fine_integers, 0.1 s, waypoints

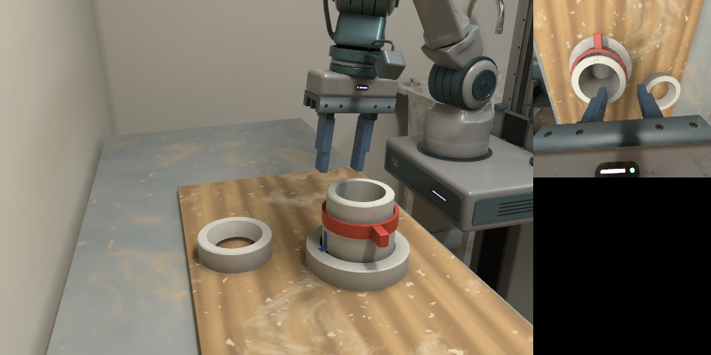R 479 352 181, 13 1 -99, 98 13 13, 44. Base. Camera 703 919 416, -19 -90 -39, -97 22 -3
47939,35243,18078,20158,22878,1466,4389,0,0,0

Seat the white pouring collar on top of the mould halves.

51188,29041,15197,18177,23466,2855,4389,-26,0,-1
